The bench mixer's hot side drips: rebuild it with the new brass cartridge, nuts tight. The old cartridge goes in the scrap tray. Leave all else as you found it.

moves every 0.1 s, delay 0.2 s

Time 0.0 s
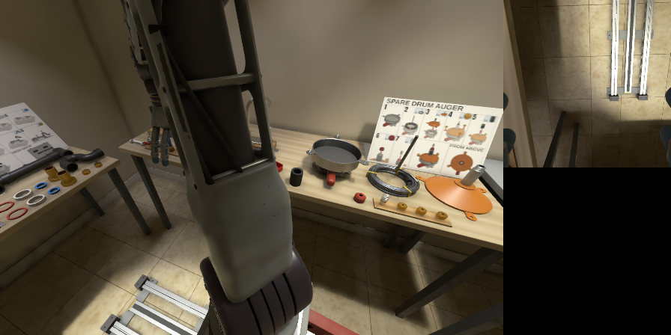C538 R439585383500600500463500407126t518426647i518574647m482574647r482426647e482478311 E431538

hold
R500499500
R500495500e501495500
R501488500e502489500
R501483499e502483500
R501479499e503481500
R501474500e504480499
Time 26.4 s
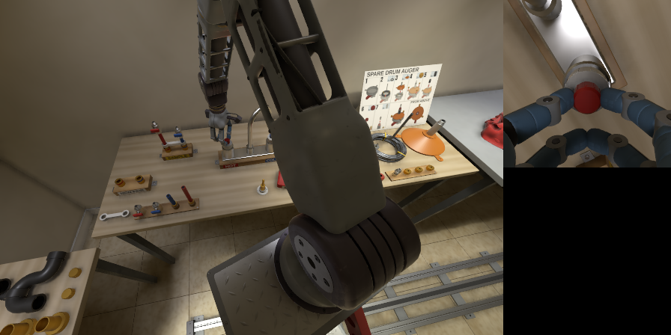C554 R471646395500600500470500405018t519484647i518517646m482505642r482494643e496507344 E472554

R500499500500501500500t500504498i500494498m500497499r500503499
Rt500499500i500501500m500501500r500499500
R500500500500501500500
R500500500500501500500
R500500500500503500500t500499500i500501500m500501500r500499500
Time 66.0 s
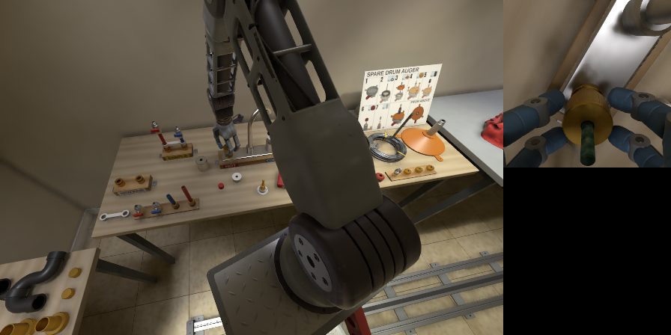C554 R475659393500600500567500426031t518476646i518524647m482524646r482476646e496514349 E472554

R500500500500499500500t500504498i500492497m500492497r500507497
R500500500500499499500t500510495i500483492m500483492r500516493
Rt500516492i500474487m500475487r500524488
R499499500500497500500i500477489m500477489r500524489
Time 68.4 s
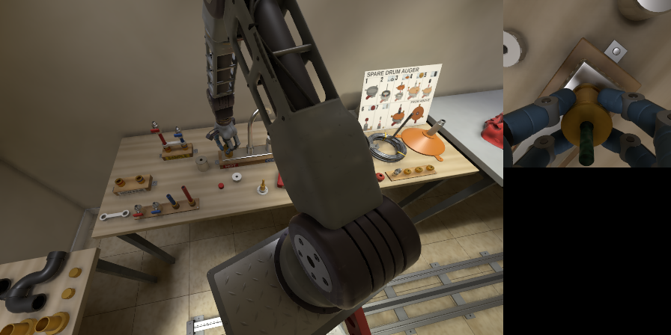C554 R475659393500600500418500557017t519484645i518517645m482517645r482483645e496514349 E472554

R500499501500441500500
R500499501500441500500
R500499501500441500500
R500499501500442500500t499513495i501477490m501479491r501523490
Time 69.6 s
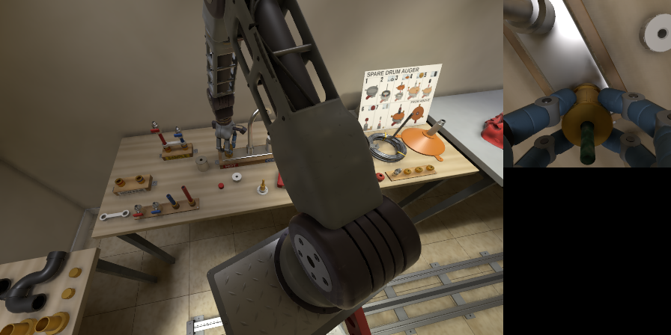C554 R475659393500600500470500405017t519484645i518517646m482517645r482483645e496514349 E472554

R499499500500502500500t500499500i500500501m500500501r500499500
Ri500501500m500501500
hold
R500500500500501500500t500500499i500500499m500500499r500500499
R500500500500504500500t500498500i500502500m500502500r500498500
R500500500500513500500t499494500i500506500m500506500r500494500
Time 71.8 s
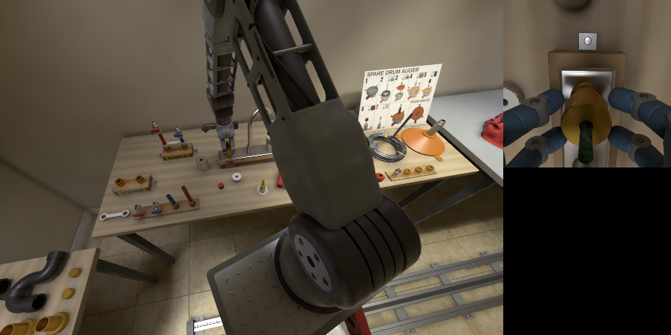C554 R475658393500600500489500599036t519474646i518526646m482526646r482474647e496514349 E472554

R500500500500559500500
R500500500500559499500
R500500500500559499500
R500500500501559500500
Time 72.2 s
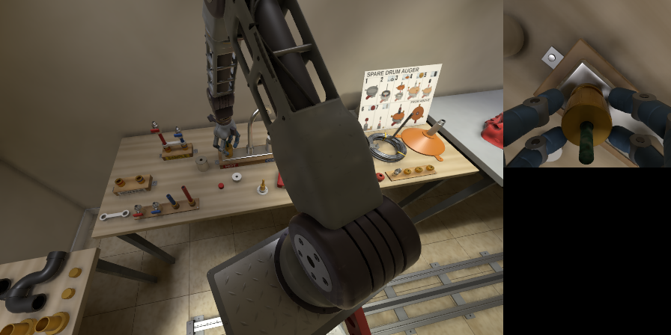C554 R475658393500600500569500573036t519474646i518526646m482526646r482474647e496514349 E472554

R500500500501559500500
R500500500500559500500
R500500500500558500500
R500500500500550500500
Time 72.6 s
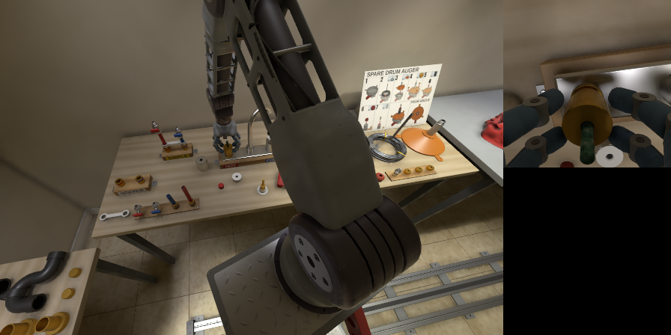C554 R475658393500600500599500485036t519474646i518526646m482526646r482474647e496514349 E472554

R500500500500539500500
R500500500500522500500
hold
hold
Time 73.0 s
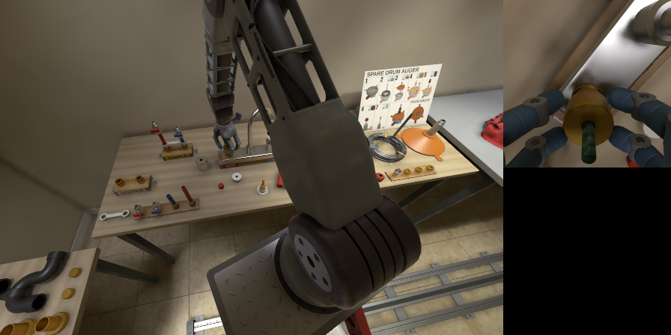C554 R475658393500600500572500431036t519474646i518526646m482526646r482474647e496514349 E472554

hold
Rt500503500i500497500m500498500r500503500
Rt500507500i500494500m500494500r500507500
R500500500500499500500t500510500i500491500m500491500r500510500
R500500500500498500500t500511500i500489500m500489500r500511500
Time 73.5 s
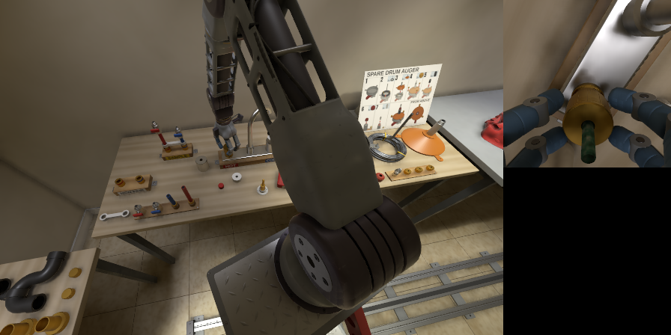C554 R475658393500600500567500426033t519475646i518525646m482525646r482476647e496514349 E472554

Rt500505500i500494500m500491500r500505500
R500500500500499500500t500503499i500496499m500496499r500505498
R500501500500499500500t500509496i500486494m500486494r500515493
R500501500500497500500t499516492i500476489m500477489r500525488
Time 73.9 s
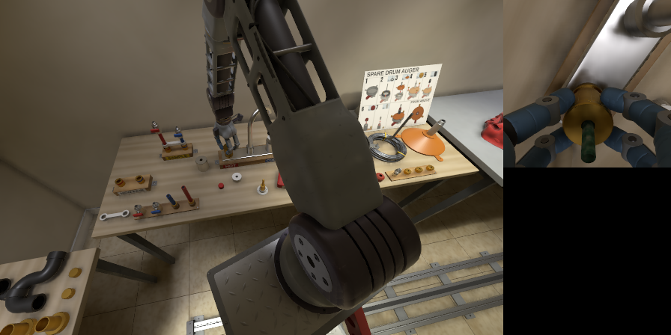C554 R475658393500600500569500427020t519483647i518519647m482519647r482482648e496514349 E472554

R500500500500487500500t499517491i500474487m500475488r500526487
R500500500500475500500t499516492i500475488
R500499500500460500500i500476489r500525488
R500499500500448500500t499515493
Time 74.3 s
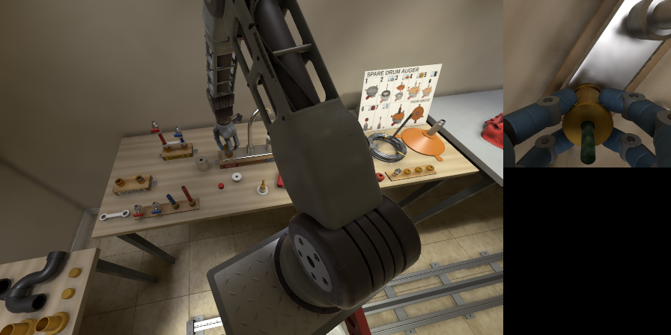C554 R475658393500600500574500433017t519485646i518517646m482518646r482483646e496514349 E472554

R500499500500442500500
R500499500500441500500
R500499500500440500500
R500499500500440500500
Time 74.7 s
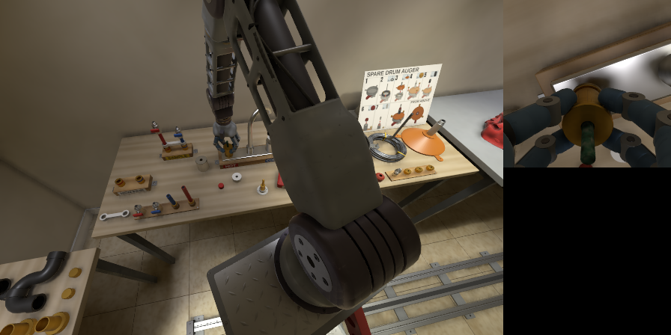C554 R475659393500600500600500496016t519485645i518517646m482517646r482483646e496514349 E472554

R500499500500441500500
R500499500500441500500
R500499500500441500500
R500499501499441500500
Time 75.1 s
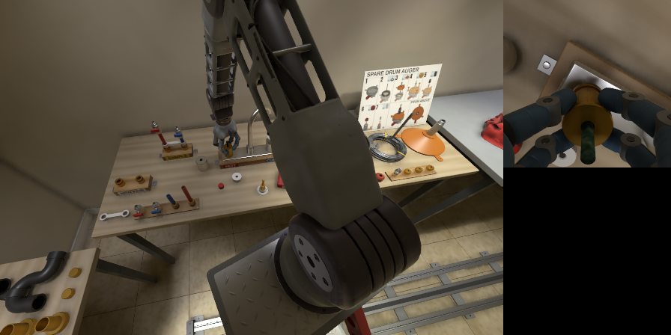C554 R475658393500600500568500573016t519485645i518517646m482517646r482483646e496514349 E472554

R500499501499441500500
R500499501500440500500
R500499500500440501500
R500499500500441500500
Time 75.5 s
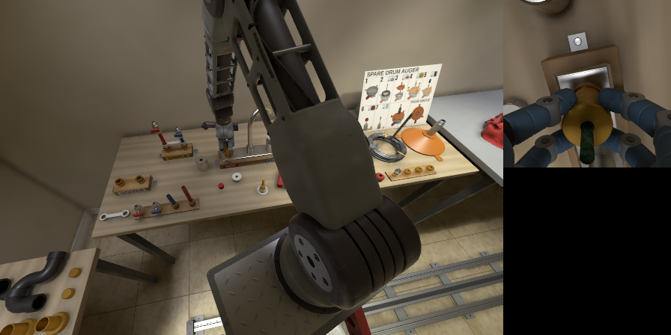C554 R475658393500600500490500599016t519485646i518517646m482517645r482483646e496514349 E472554

R500499501500441500500
R500499501500441500500
R500499501500441500500
R499499501500441500500
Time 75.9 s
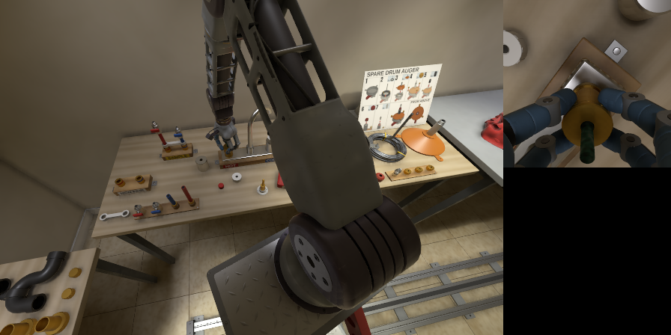C554 R475658393500600500418500557017t519485646i518517646m482517645r482483646e496514349 E472554

R499499500500441500500
R499499500500441500500
R500499500500440500500
R500499500500442500500
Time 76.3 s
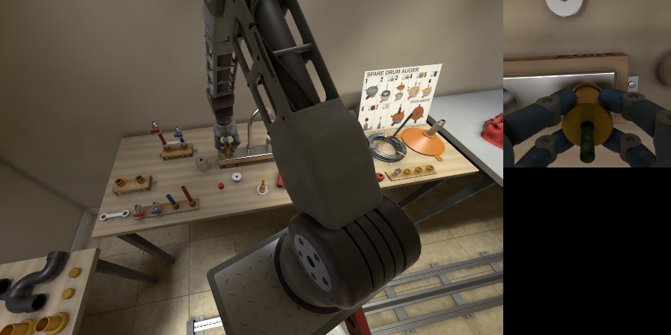C554 R475658393500600500403500475017t519484646i518517646m482517645r482483646e496514349 E472554

R499499500500450500500
R499499500500461500500
R499499500500478500500
hold
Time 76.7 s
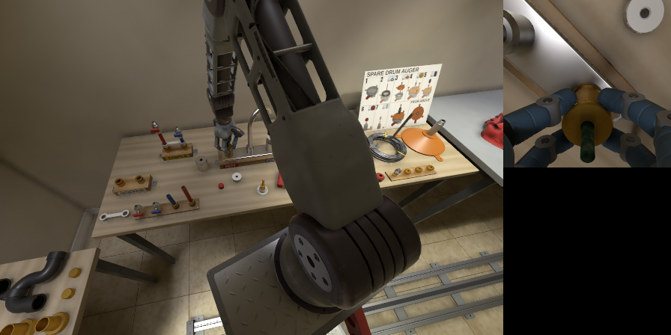C554 R475658393500600500451500413017t519484646i518517646m482517645r482483646e496514349 E472554

R500499500500499500500
hold
hold
hold
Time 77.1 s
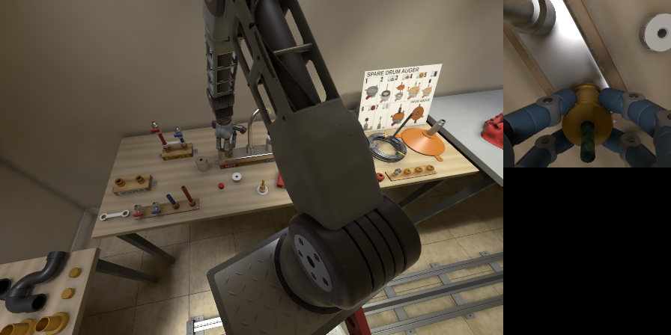C554 R475658393500600500469500405017t519485645i518517646m482517645r482483646e496514349 E472554

hold
Rt500508497i500487495m500488495r500513495
R499499500500501500500t500501500i500499500m500499500r500501500
Rt500499500i500501500m500501500r500499500
R500499500500501500500
R500500500500501500500t500500499i500500499m500500499r500500499
R500500500500504500500t500499500i500500499m500501500r500499500
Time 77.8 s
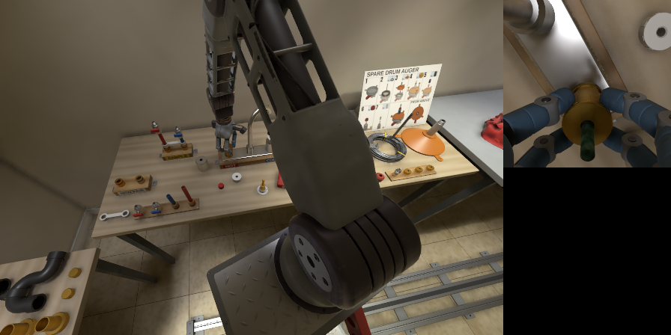C554 R475658393500600500469500405021t519482646i518519646m482519646r482481646e496514349 E472554

R500500500500513500500t499495500i500504500m500504500r500495500
R500500500500525500500t499492500i500507500m500507500r500492500
R500500500500540500500t499492500i500508500m500507500
R500500500500552500500t500496500i500504500m500503500r500496500
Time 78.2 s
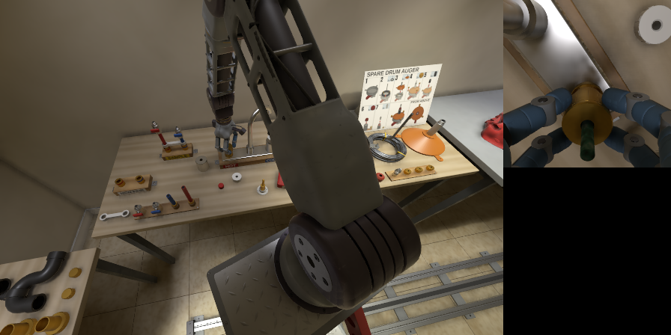C554 R475658393500600500456500410026t519479646i518521646m482521646r482479646e496514349 E472554

R500500500500558500500i500501501m500501501
R500500500500559500500
R500500500500559500500
R500500500500559500500
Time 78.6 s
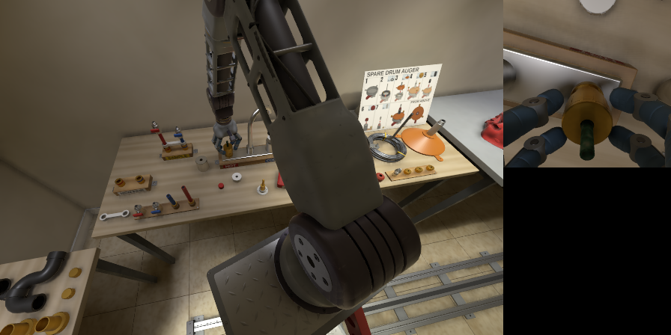C554 R475658393500600500407500464037t519474646i518527646m482526646r482474646e496513349 E472554

R500500500500559500500
R500500500500559500500
R500500500500559500500
R500500500500559500500
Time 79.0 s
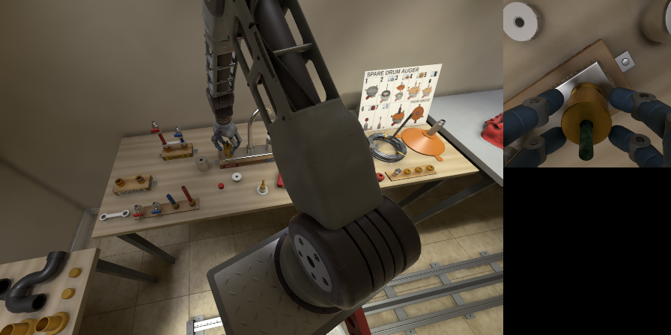C554 R475658393500600500412500547036t519474646i518526647m482526647r482474646e496513349 E472554

R500500500500559500500
R500500500500559500500
R500500500500559500500
R500500500500559500500
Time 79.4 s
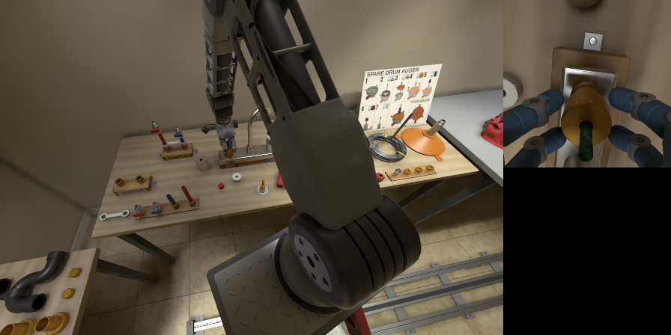C554 R475658393500600500489500599036t519474646i518526647m482526647r482474646e496514349 E472554

R500500500500559500500
R500500500500559500500
R500500500501559500500
R500500500501557500500
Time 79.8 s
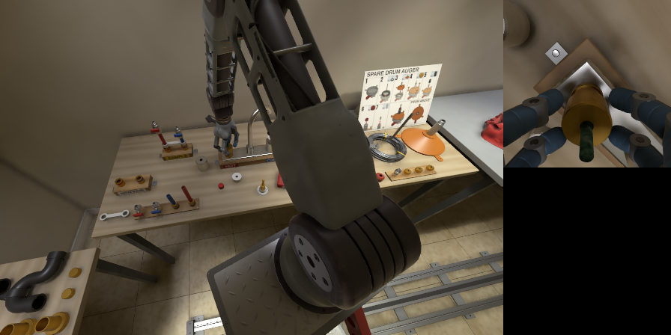C554 R475658393500600500559500580036t519474646i518526647m482526647r482474646e496514349 E472554

R500500499500549500500
R500500500500538500500
R500500500500522500500
hold
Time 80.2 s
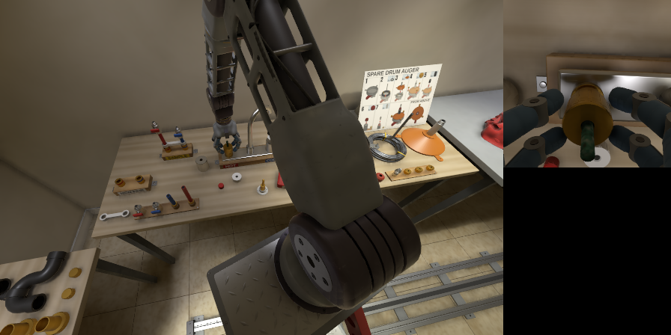C554 R475658393500600500598500517036t519474646i518526647m482526647r482474646e496513349 E472554

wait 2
Rt500502501i500496500m500496500r500503501
Rt500506501i500492500m500493500r500506501
R500500500500499500500t500509500i500489500m500490500r500509500
Rt500511500i500489500m500489500r500511500
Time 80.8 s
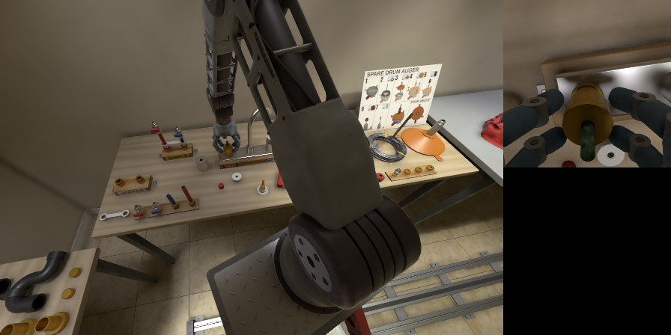C554 R475658393500600500600500505036t519474646i518526647m482526647r482474646e496513349 E472554

R500500500500498500500t500506500i500499500m500494500r500506500
Rt500503499i500494498m500494498r500505498
Rt500509496i500484493m500484493r500515494
R500501500500497500500t500515493i500473488m500475488r500524489
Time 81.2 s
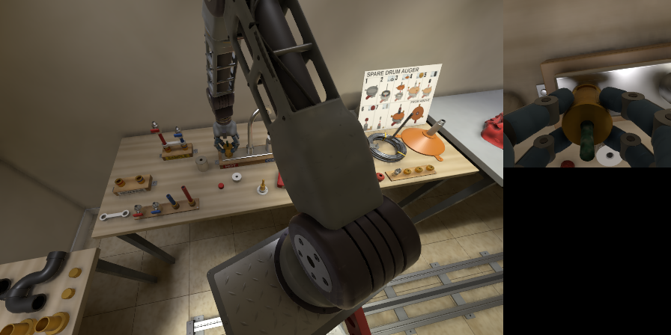C554 R475658393500600500600500506020t519482648i518518648m482519648r482481648e496513349 E472554

R500500500500487500500t499518491i500472486m500473486r500526487
R500499500500475500500t499517492i500473487m500474487r500525488
R499499500500460500500m500475488
R499499500500448500500
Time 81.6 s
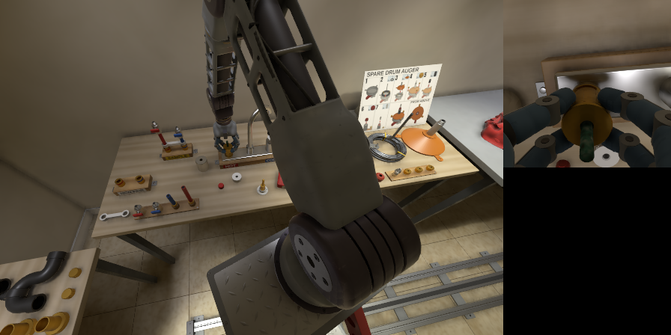C554 R475658393500600500599500515017t519484646i518516646m482517646r482483646e496514349 E472554

R500499500500442500500
R500499500500441500500
R500499500500441500500
R500499500500441500500
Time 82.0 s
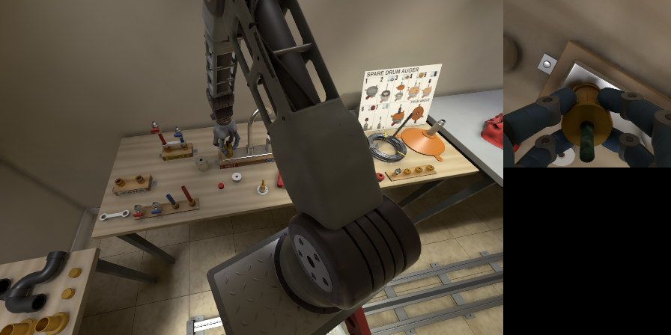C554 R475658393500600500559500581016t519484646i518516646m482516646r482483646e496514349 E472554

R500499500500441500500
R500499500500441500500
R500499500500441500500
R500499500500441500500
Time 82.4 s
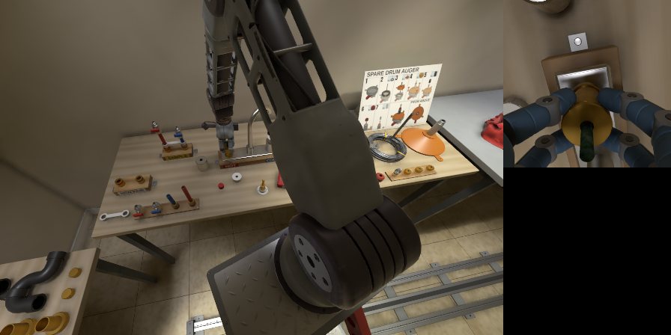C554 R475658393500600501477499597016t519484646i518516646m482516646r482483646e496513349 E472554

R500499500500441500500
R500499500500441499500
R500499500500441499500
R500499500500441500500
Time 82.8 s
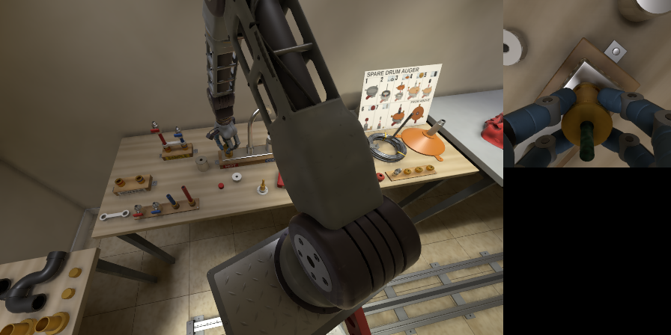C554 R475658393499600500412499547016t519484646i518516646m482516646r482483646e496513349 E472554

R500499500500441500500
R500498500500441500500
R500498500500441500500
R500498500500443500500
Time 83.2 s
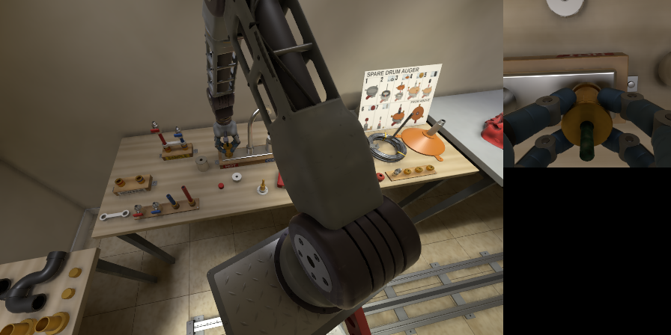C554 R475658393500600500407500464016t519484646i518516646m482516646r482483646e496513349 E472554

R500498500500451500500
R500498500500462500500
R500499500500478500500
hold
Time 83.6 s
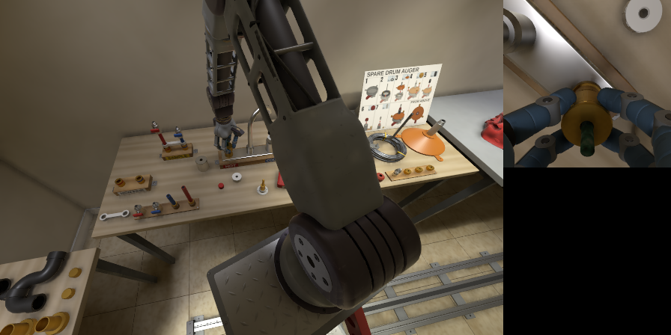C554 R475657393500600500451500413016t519484646i518516646m482516646r482483646e496513349 E472554

hold
R500500500500500500500
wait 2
R500485500
R500470500
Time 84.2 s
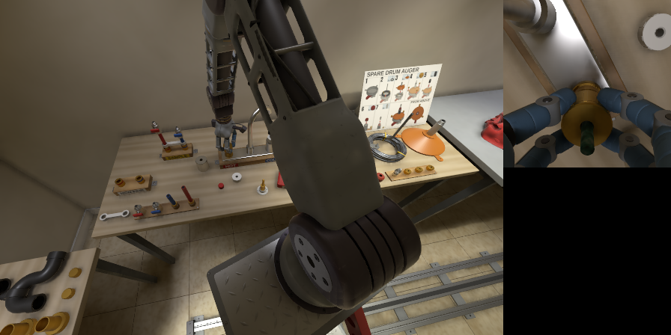C554 R475657393500600500470500405016t519484646i518516646m482516646r482483646e496513348 E472554

R500458500
R499458498499501499500
R495465491499507499500
R490478483500516500500
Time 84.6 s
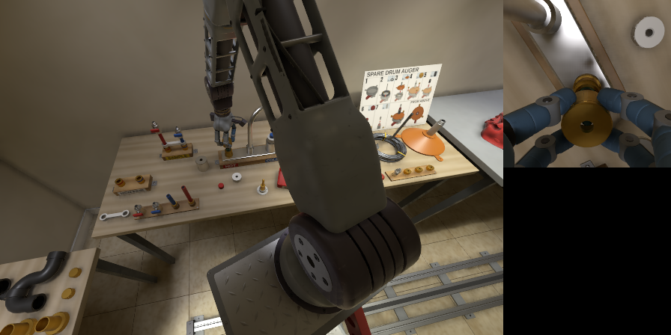C554 R475644393500600500469500405016t519484646i518516646m482516646r482483646e499503341 E472554

R484492473500526500500
R479504466500533500500
R478516465500536500500
R480525467500537500500
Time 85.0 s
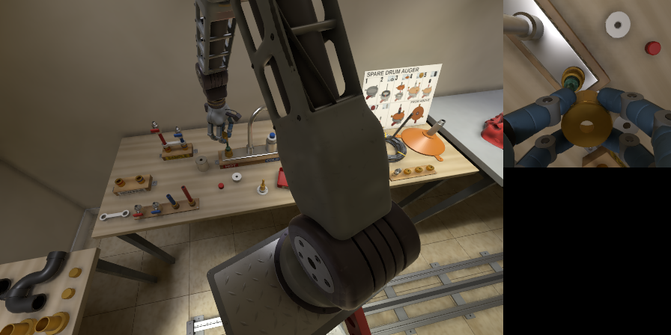C554 R471636387500600500450500414016t519484646i518516646m482516646r482483646e498498336 E472554

R483535472499537500500i501474488m501475489r501524489
R486543478499536500500i501474488m501475489r501524489
R491549486500530500500i501474488m501475489r501524489
R495551492500521500500i501474488m501475489r501525489
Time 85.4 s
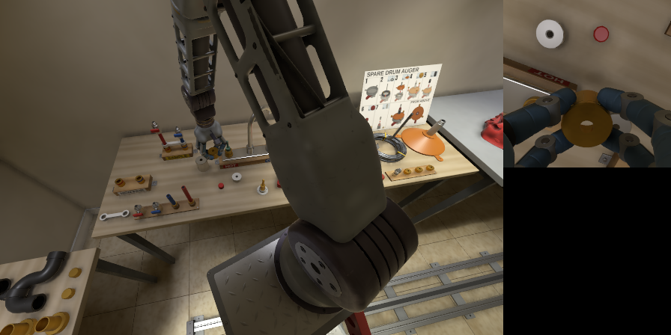C554 R462648372500600500410500457016t519484646i518516646m482516646r482483646e486504335 E472554

R498549497500511501500i501474488m501475489r501524489
R499543499i501474488m501475489r501524489
R500531500i501474488m501475489r501524489
R500519501501500500500i501474488m501475489r501525489
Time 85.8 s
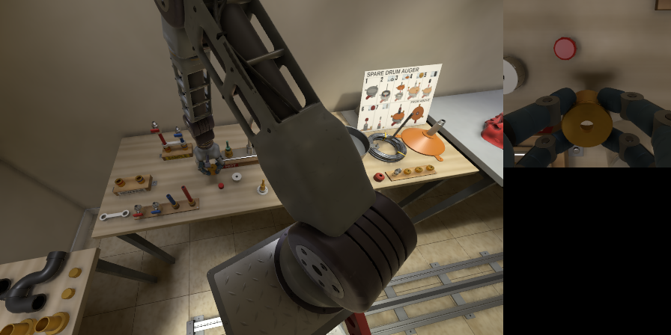C554 R460667369500600499402500481016t519484646i518516646m482516646r482483646e480516341 E472554

R501508500i501474488m501475489r501525489
R500502500500500500500i501474488m501475489r501524489
Ri502474488m502475489r502524489
R500500500i502474488m502475489r502524489
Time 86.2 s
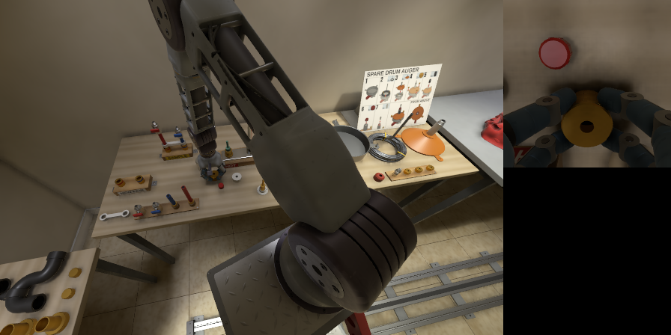C554 R460677369500600500402500482016t519484646i518516646m482516646r482483646e477523344 E472554

Rt499512495i501480491m501481492r501519492
Rt500504499i500493498m500493498r500507498
R500500500500501500500t500499500i500501500m500501500r500500501
Rr500499500
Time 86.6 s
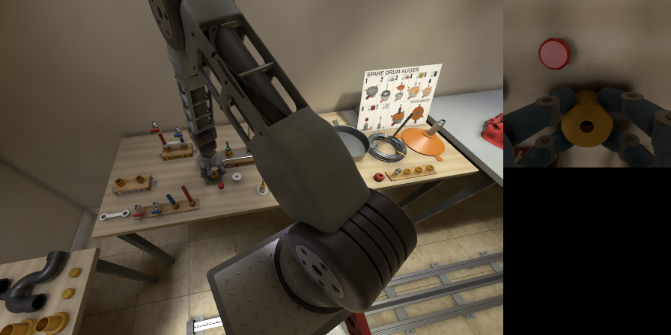C554 R460677369500600500402500482017t519484646i518516646m482517646r482483646e477523344 E472554

hold
Rt500499500i500500499m500500499
R500500500500501500500t500497500i500502500m500502500r500498500
Rt499493500i500507500m500507500r500494500
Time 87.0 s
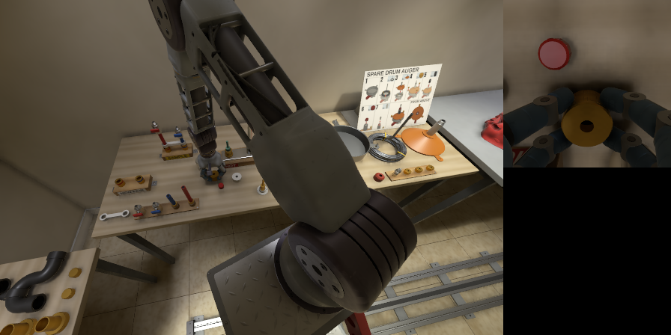C554 R460676369500600500401500483021t520482646i518519647m482519647r482481647e477523344 E472554

R500498500t499492500i500508500m500508500r500493500
R501487500t499496500i500506500m500506500
R501473500i500502500m500502500r500498500
R501460501
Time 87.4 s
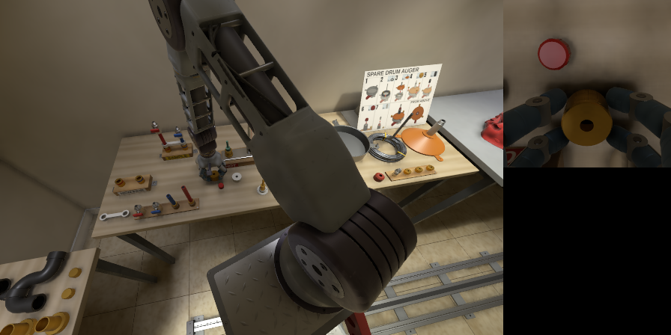C554 R460676369500600500401500484034t519475646i518525647m482525646r482475647e478523344 E472554

R501453503i500499500m500499500r500501500
R504452507
R506455514
R510460521
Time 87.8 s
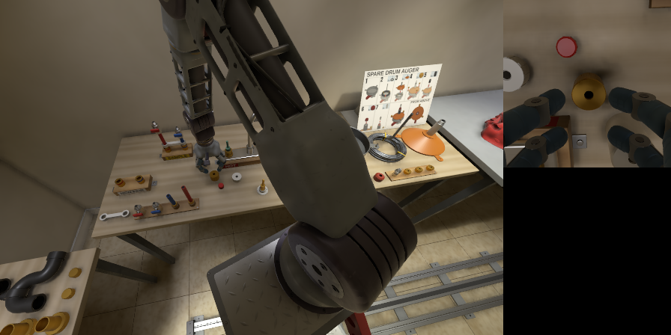C554 R461656370500600500401500484035t519475646i518526647m482525646r482475647e484507337 E472554

R513465527
R516473533
R518480536500499500500
R519489538
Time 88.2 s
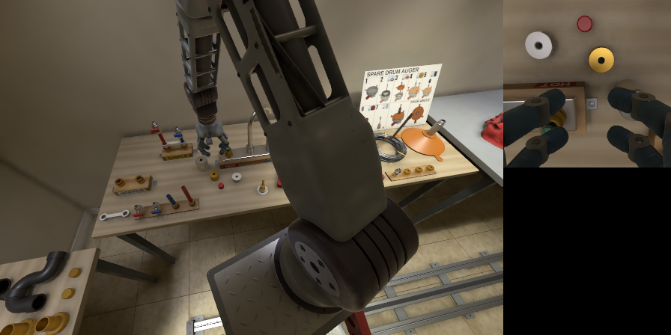C554 R466641381500600500401500484035t519475646i518525647m482525646r482475647e494499335 E472554

R518496536
R513509528
R508520519
R504533510
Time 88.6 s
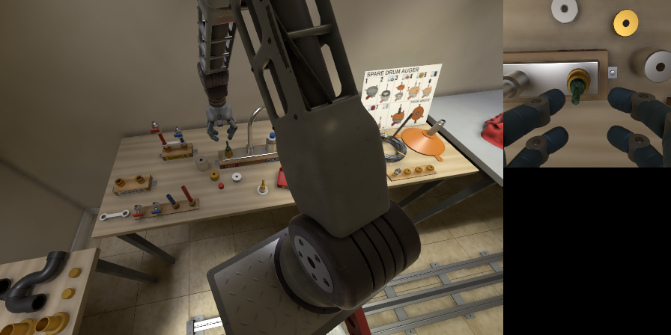C554 R473639395499600500401499483034t519475646i518525647m482525646r482475647e499503341 E472554

R501541504
R500539499
R500529499501499500500
R500515500
